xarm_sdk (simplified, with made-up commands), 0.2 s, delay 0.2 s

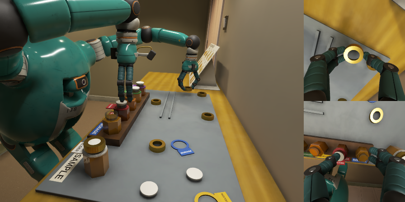R 441 -132 151, -1 0 -100, 29 -96 0, 68, tips 0 -43 146, 12 42 147, -12 42 147. L 584 355 49, -1 0 -100, 86 51 -1, 38, tips 0 27 145, 12 -28 146, -12 -28 147. Base. Camera 664 -628 330, -26 90 -36, 96 29 2
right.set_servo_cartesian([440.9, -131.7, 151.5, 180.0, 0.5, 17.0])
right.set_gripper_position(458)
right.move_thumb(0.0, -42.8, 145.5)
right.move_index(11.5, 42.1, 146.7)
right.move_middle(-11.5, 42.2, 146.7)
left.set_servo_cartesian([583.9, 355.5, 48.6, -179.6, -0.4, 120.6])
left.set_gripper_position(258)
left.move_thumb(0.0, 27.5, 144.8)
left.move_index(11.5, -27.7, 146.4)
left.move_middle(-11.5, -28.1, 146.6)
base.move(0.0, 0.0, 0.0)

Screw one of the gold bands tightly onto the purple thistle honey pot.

right.set_servo_cartesian([440.6, -131.8, 151.6, 180.0, 0.5, 17.0])
right.set_gripper_position(462)
right.move_thumb(0.0, -43.0, 145.5)
right.move_index(11.5, 42.5, 146.7)
right.move_middle(-11.5, 41.8, 146.7)
left.set_servo_cartesian([511.6, 297.6, 99.9, -179.8, -0.4, 137.1])
left.set_gripper_position(160)
left.move_thumb(0.0, -2.7, 131.6)
left.move_index(11.5, -4.3, 138.6)
left.move_middle(-11.5, -3.1, 138.8)
